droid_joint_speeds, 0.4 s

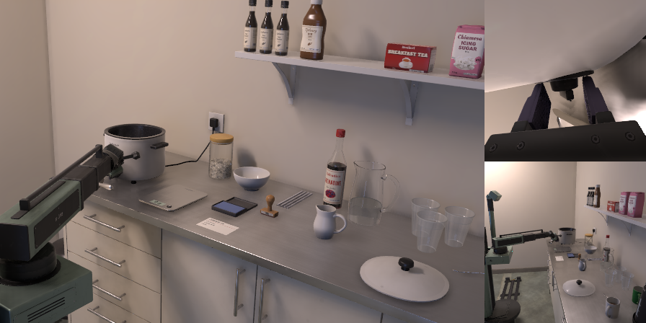R joints -29 126 126 29 -41 -152, 711 434 56, 50 64 -58, 2 -68 -73, 45. Torso joints 602. Base. Camera -626 -1085 737, 79 53 -30, 57 -82 5

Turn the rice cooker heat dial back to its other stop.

[0.00, 0.000, 0.000, 0.00, 0.00, 0.00, 0.71, 0.000, 0.000, 0.000, 0.000]
